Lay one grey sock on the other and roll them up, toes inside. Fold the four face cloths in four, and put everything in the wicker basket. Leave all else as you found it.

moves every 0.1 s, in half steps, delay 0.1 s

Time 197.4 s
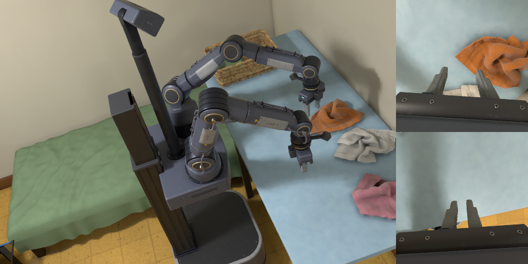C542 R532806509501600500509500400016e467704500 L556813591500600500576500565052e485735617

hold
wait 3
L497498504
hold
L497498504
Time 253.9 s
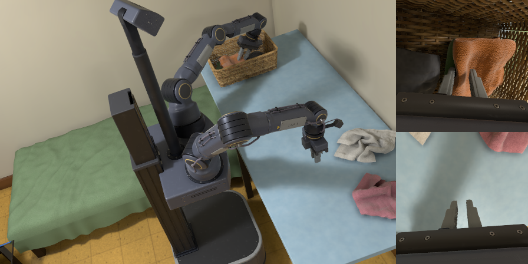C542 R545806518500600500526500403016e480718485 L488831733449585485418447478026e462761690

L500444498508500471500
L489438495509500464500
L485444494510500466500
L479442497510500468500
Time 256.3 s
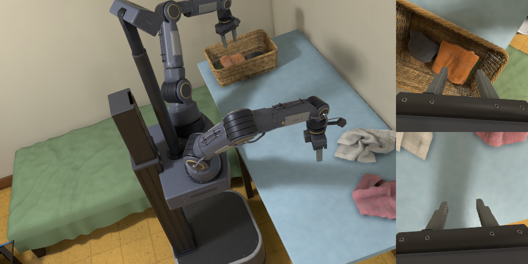C542 R549807525500600499499499400052e485720488 L479793715500600501420501440052e421710670

R513506522500528498500 L513492430498460500500
R513506522502526498500 L509494432498462500500
R513508522502526500500 L508496434500462500500
R513508521500526500500 L506496437500462500500
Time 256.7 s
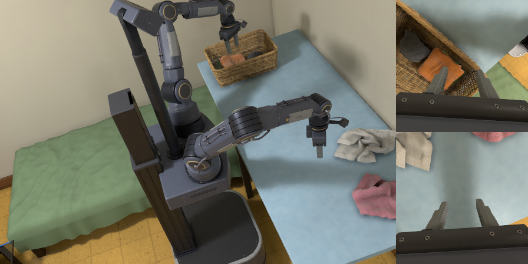C542 R552809530500600500479500402052e489721491 L481792701500600500440500420052e418706664

R513510522500528500500 L506498439498462500500
R513510522500528500500 L504498439498460500500
R515510520500526500500 L502500441500462500500
R515512520500526500500e524516513 L502500441500462500500
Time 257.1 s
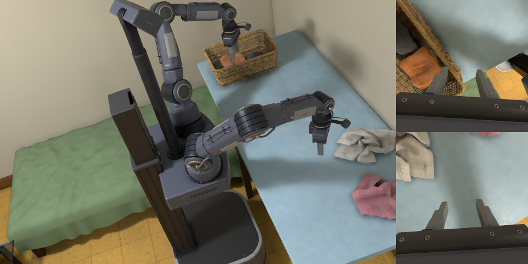C542 R555811535500600500459500409052e494723495 L483792687500600500466500406052e416704660

R515512520500526498500e522516511 L505502443500462500500
R515512522500528498500 L505504443500460500500
R517512520500528500500 L503504443500462500500
R517512520500526500500 L501504443498462500500
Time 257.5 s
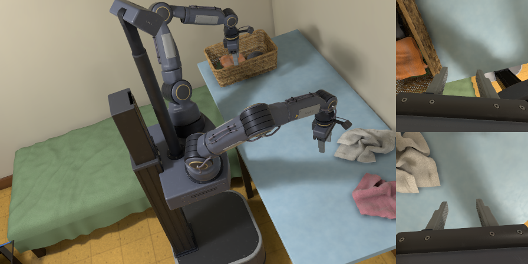C542 R559814540500600500442500419052e498726498 L484793675500600501493501400052e415702657

R517512520500526500500 L503506445498460500500
R517514520500528498500 L503508447500460500500
R518516518500528498500 L501508449500462500500
R518518518500526500500 L501510449500462498500
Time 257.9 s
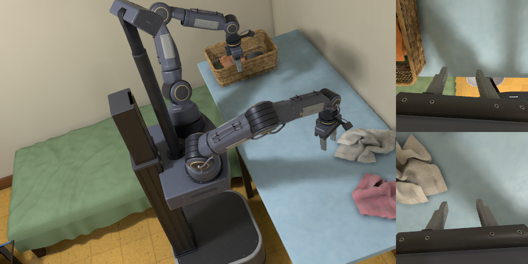C542 R563818544500600499426499432052e503728502 L485794664499600500522500402052e415702656

R519522520502526500500 L501510449500462498500
R521526519502528500500 L502512451500462500500
R521528519500528498500 L502512453500460500500
R523528519500526498500 L502514455500460500500
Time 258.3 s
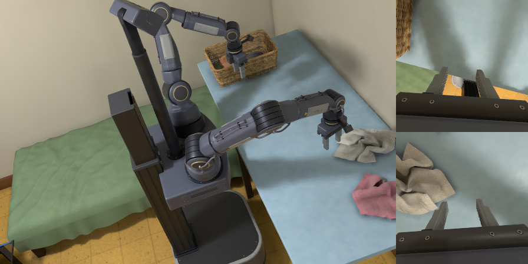C542 R567823548499600500414500449052e507732507 L485797653500600500548501412052e416702656

R522528515500526500500 L500514458500462500500
R520528515500524500500 L499516460498466500500
R518526512500520498500 L500514468498470500500
R513518510500516498500 L499510476500476500500
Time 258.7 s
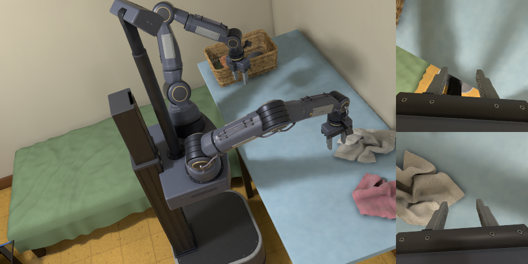C542 R572829552500600500406500465052e512738512 L486800644499600500570500429052e419702656

R509510507500512500500 L500506484500484498500
R503506504 L499502492500492498500
hold
hold
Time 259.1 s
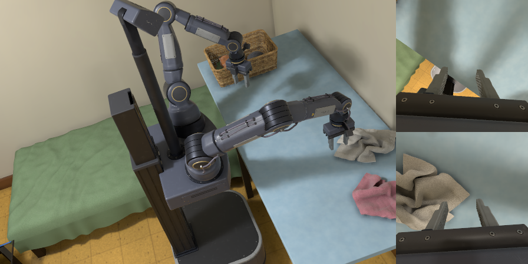C542 R574832553500600500404500472052e514740515 L486802642500600500577500436052e421702656

hold
hold
hold
L498500500
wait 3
R500516500502500498500e505512493
R500532500501498496500e507516491
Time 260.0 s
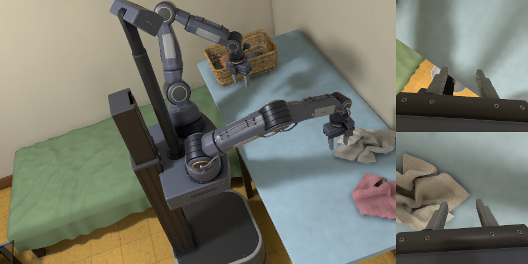C542 R574832553500600500404500472052e514740515 L486802642500600500577500436052e421702656

R500542498501498494500 Le505504507
R500540500
R498540500502500498500
R498538500
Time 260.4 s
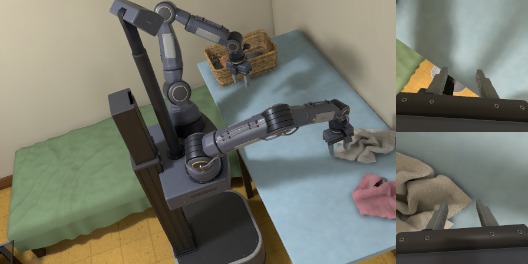C542 R575841553503600501404503471052e515744514 L486802642500600500577500436052e421702657

R498524498
hold
hold
hold
R498500500
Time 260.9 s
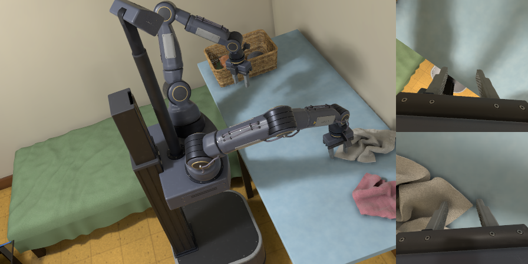C542 R575845553503600501404503471052e517746514 L486802642500600500577500436052e421702657

R498502500
R498506500
R498506500
R498506500
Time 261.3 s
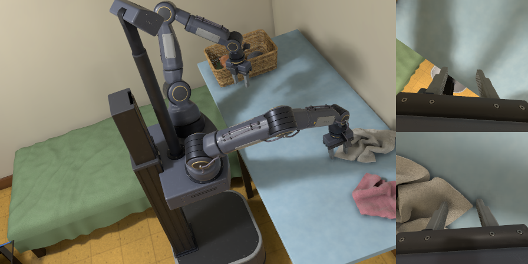C542 R575846553503600501404504471052e517747514 L486802642500600500577500436052e421702657

R498508500
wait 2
R500506500500500500493
R504506501
R506504501
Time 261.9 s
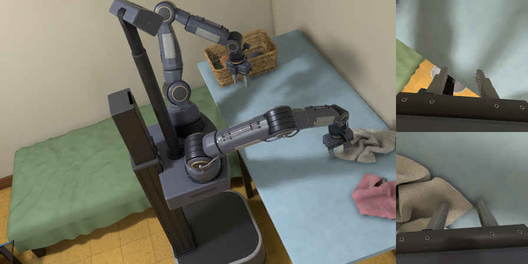C542 R575846553505600502404505471052e517747514 L486802642500600500577500436052e421702657

R506504501
R504506501498500502493
R506504501
R506504501500500502493
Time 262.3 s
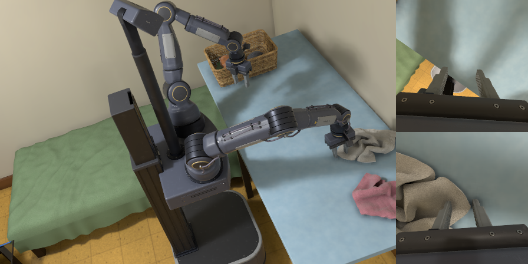C542 R577846554504600501404505471038e517748515 L486802642500600500577500436052e421702657

R506506501
R506506501500500502493
R506506501
R504506501498498500493
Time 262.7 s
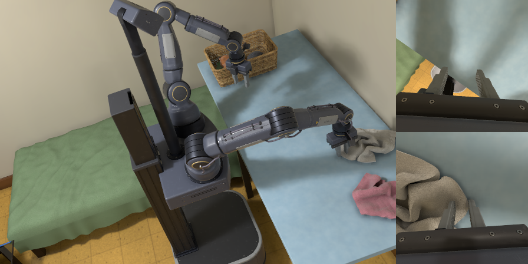C542 R579846554504600502404504471024e518750516 L486802642500600500577500436052e421702657

hold
R496506499500500502493
R496506499
R496506499500500500497
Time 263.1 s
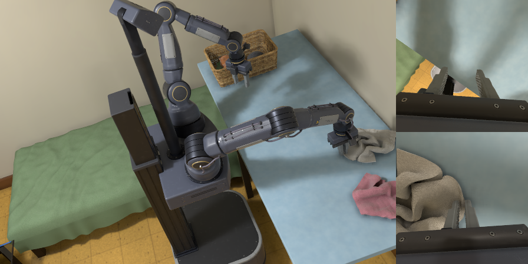C542 R580846554504600501404504471010e518750517 L486802642500600500577500436052e421702657

hold
R496506499498500502497
hold
hold
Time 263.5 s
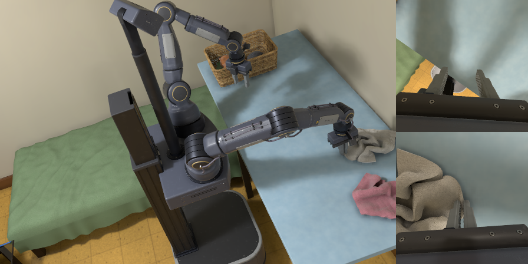C542 R580846554504600501404504471005e519750517 L486802642500600500577500436052e421702657

hold
R489492495500500502500
R481484492499500504504
R470478490499500504500
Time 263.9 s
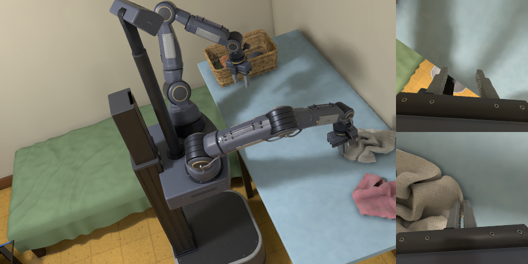C542 R579845554503600501404503471005e518750517 L486802642500600500577500436052e421702657

R458474489499498506500
R444478487
R434488489
R428494487500498500500
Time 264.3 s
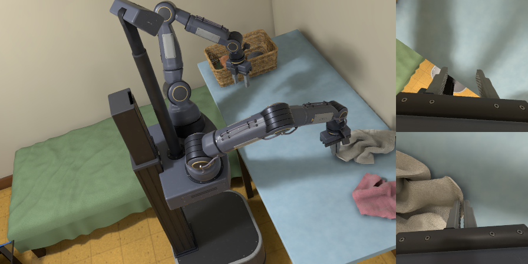C542 R569841552500600500405500470005e515743514 L486802642500600500577500436052e421702657

R424496488e473460475
R418496489e471462476
R416496489500498502500
R418496487
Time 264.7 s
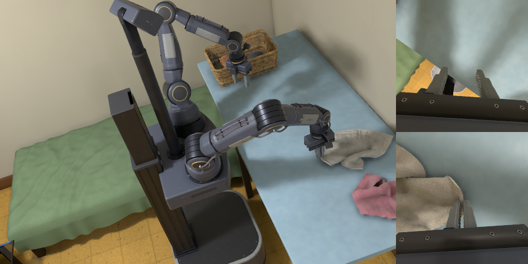C542 R552840549500600500405500469005e508733509 L486802642500600500577500436052e421702657

R420498486500496500500
R423498484500492500500
R425498480500486500500
R421498470500482502500e467474476
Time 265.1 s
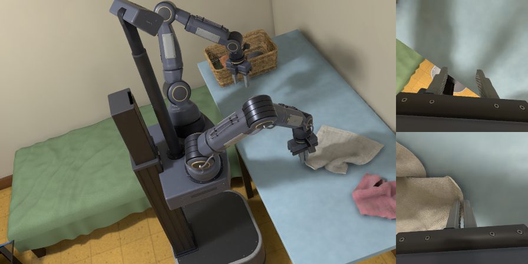C542 R536840546500600500406500465005e501725506 L486802642500600500577500436052e421702657

R420498462500478502500e464476470
R426500455500476500500e462478469
R431500451500476500500
R447498448500476500500
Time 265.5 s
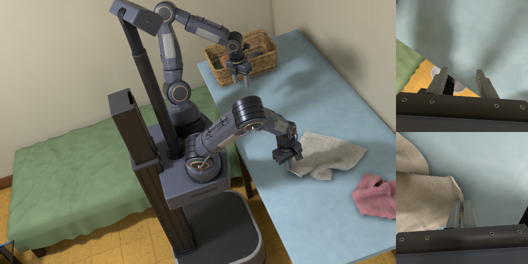C542 R520840538500600500414500450005e493719500 L486802642500600500577500436052e421702657

R462498444500476500500
R478500442498476500500
R488500437498476502500
R493500432500476500500
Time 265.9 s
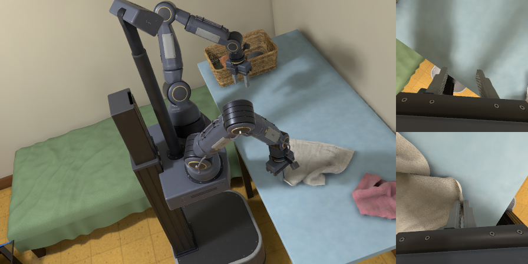C542 R513840526500600500424500435005e485716494 L486802642500600500577500436052e421702657

R496498424500476500500
R498498426500478500500
R499498434500482500500
R499500450498486500500
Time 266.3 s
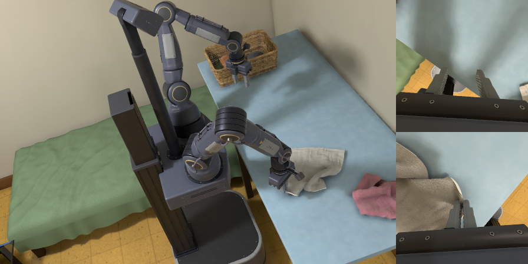C542 R512840510500600501435500424005e478715487 L486802642500600500577500436052e421702657

R501498464498490500500
R502498482
R499498494
hold
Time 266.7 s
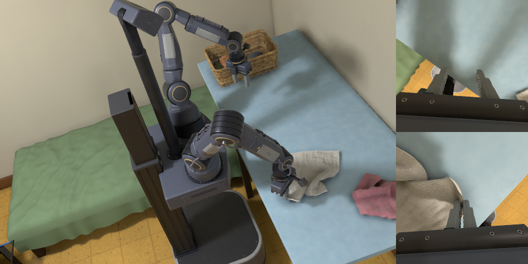C542 R513840504499600500440499420005e475715485 L486802642500600500577500436052e421702657

hold
L502502488
L506504471
L512508452500502500500
L514512440
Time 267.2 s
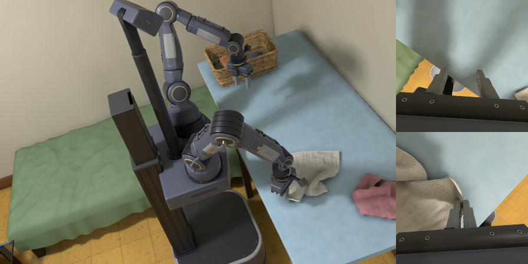C542 R513840504499600500440499420005e475715485 L487802638500600500577500436052e423703657

L519518427500504500500
L521522417
R498500500502498500500 L523524414500504500500
L525526414
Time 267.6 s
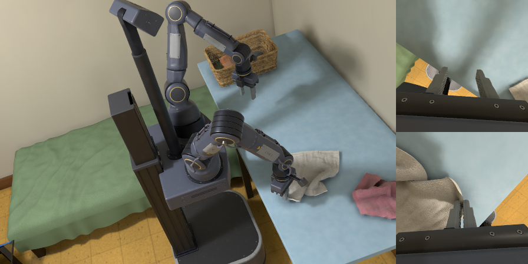C542 R513840504499600500440499420005e475715485 L492807621500600500575501434052e434705656

L523526416498504500500
L522528418
L522532418500504498500
L522532418e571526456
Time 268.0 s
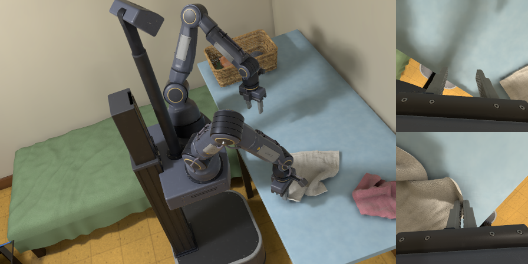C542 R513840504499600501440500420005e475715485 L497813603499600500574501432052e450708649

L524532420498502498500
L524534420498502500500
L525536416498502498500
L526538410
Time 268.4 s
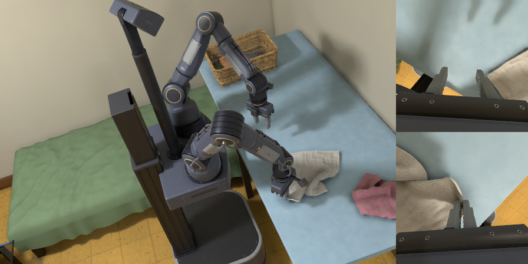C542 R513840504499600501440500420005e475715485 L503820586499600500572500431052e465714639

L528540406497502496500
L529544412
L523548426497502496500e543548440
L517552445
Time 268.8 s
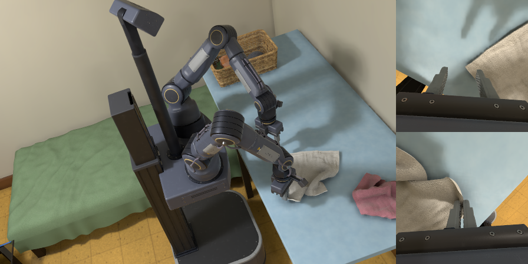C542 R513840503499600501440500420005e475715485 L509830566501600499571499430052e476723623

L508554469498502498500
L502552488
L500546500498500498500
L498536502
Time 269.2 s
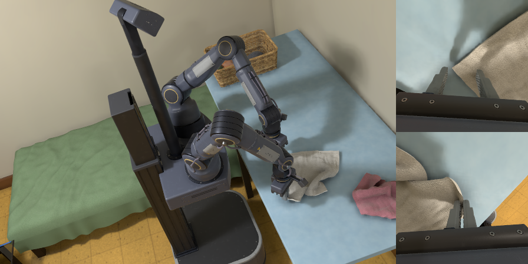C542 R513840504499600501440500420005e475715485 L511842560502600498571497429052e482731614

L498520502
hold
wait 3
L498500500
L498502500
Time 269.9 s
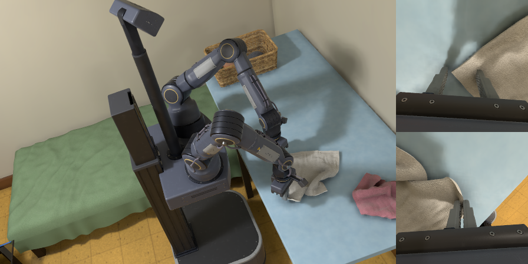C542 R513840503499600501440500420005e475715485 L511845560502600497571497430052e484734613

L498504502
hold
L496502503
L496504503
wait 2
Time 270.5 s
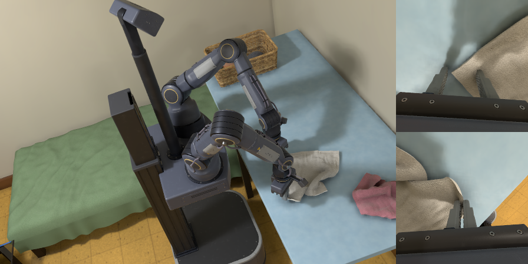C542 R513840504499600501440500420005e475715485 L511846560503600497571496429052e484734613

L498504502500500502493
L500504500
L501502496502500500500
L503502496502500500500
L503504496
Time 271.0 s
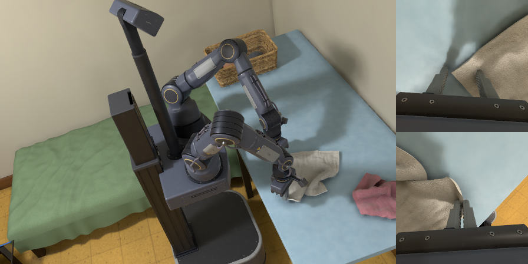C542 R513840504499600501440500420005e475715485 L512846559503600497571496430049e484734612

L503504496500500502493
L505504493
L503504496500500500493
L503504496
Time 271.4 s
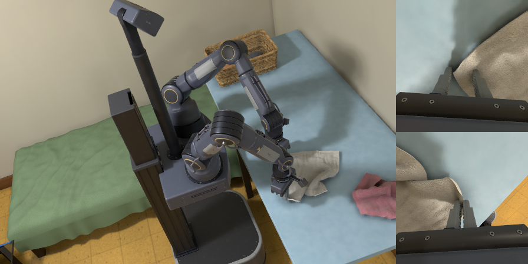C542 R513840504499600501440500420005e475715485 L513846558502600497571496430038e485735612

L503504496502500500493
L503504494
L500504498500500502493
hold
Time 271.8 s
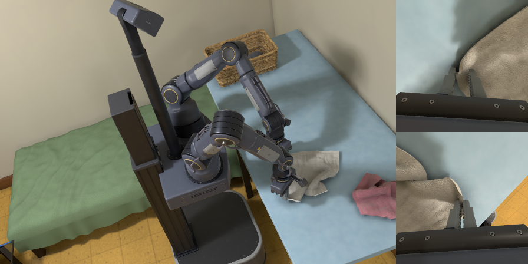C542 R513840504499600501440500420005e475715485 L515846557503600498571496430024e485736610

L496506503500500502493
hold
L496506503502500500496
hold
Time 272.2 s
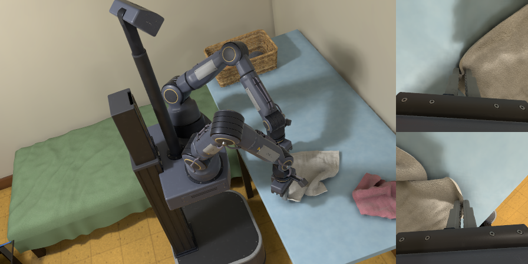C542 R513840503499600501440500420005e475715485 L515846556502600497571496430011e485736611

L496506503500500500497
L496506503500500502500
hold
hold
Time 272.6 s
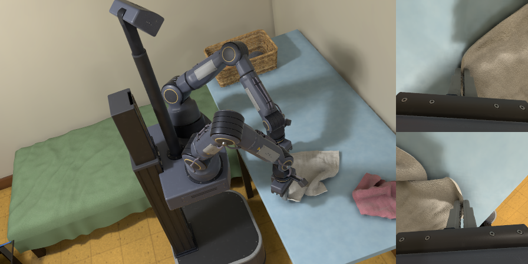C542 R513840504499600501440500420005e475715485 L515846556503600497571496429004e485736610

R498492502 L495496505
R501484504498498498500 L493484505502498502504
R501476506 L493468505502496502500
R501472506 L495456505502494502500
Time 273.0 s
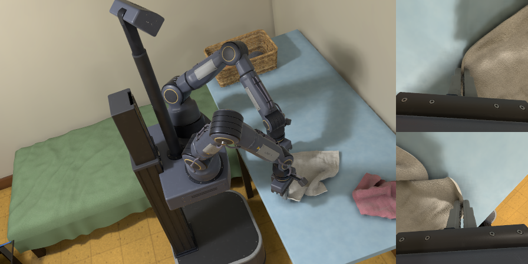C542 R513839504500600500440500420005e474714485 L515844557502600498571497430004e485735611

R503468506500496500500 L495450505502494502500
R503470508 L495452505502496502500
R503474506e484494500 L494462503502496502500
R501482504500498500500e488496498 L494472503502496502500
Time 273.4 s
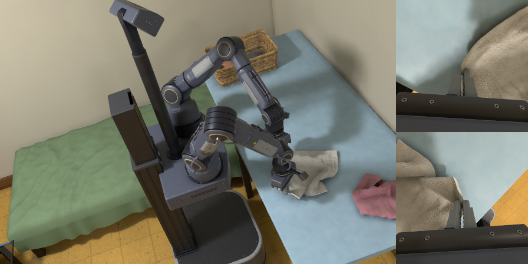C542 R514833505500600500442500419005e470711487 L514835557501600499573499432004e481730612

R498490502 L496484503
hold
hold
hold
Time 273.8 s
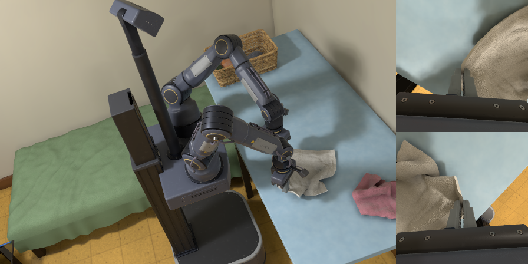C542 R514830505500600500442500418005e468711487 L513831558500600501575500433004e480728613

hold
R498498500
hold
L496500503
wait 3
R501488504500498498500 L497488506
R501476508 L495474511500498500500
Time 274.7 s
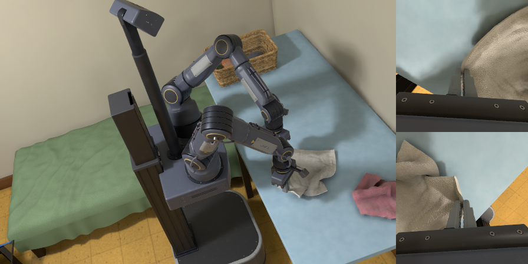C542 R514830505500600500442500418005e468711487 L513831558500600501575500433004e480728613

R502462516500496500500 L494458517500496500500
R505450520500494500500 L493446523500496500500
R505440524500494500500 L490438532500496500500e475468540
R504434530500494500500 L487430536500494500500
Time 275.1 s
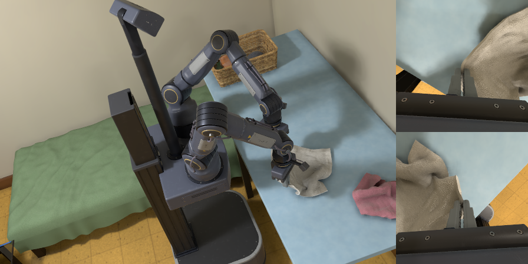C542 R515823508501600500445500417005e464708489 L512823561500600500576500435004e476724617

R502432534500494500500 L485428540500494500500
R499434536500494500500 L485432540500494500500
R497436539500494500500 L483436543500494500500
R496434543500494500500 L482434545500494500500
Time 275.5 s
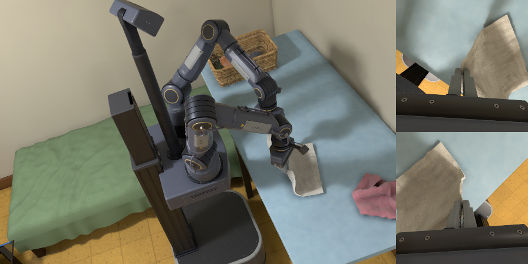C542 R516809515501600500448500415005e456703494 L510809569500600500578500438004e469716626

R492434547 L478434549500494500500
R492434549500496500500 L477434553500494502500
R491438554500494500500 L475438554500494502500
R491442558500494500500 L475442556502494500500
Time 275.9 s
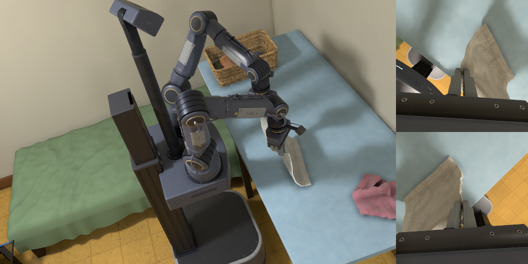C542 R515795524501600500451500413005e450701497 L506795579500600499581500441004e458709635

R490446560500496500500 L471446558502494500500e445480542
R490452562500496500500 L469452558500494500500
R488462562 L470462560
R484468561500498500500 L470468562
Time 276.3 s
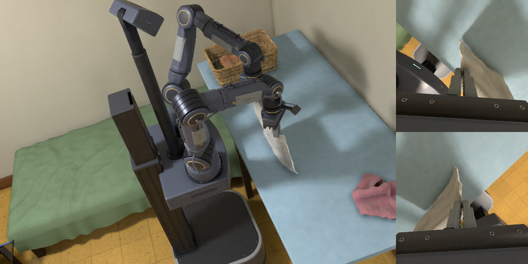C542 R514783537501600500454500411005e450701497 L500783591500600499583499445004e446704643

R476474562 L466472565502498502500
R468476565 L464474565
R463482559 L466480561
R463486553 L467486559
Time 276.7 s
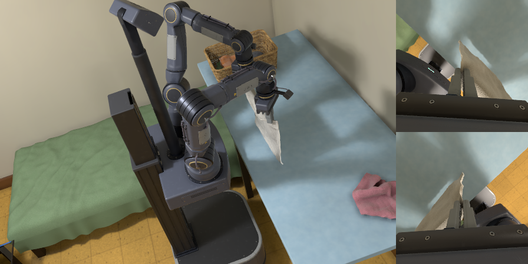C542 R509777551501600500455500411005e454701497 L494777604500600500584500446004e432701649

R471492540 L475492544
R479496527 L482494531
R490500513 L490496515
hold
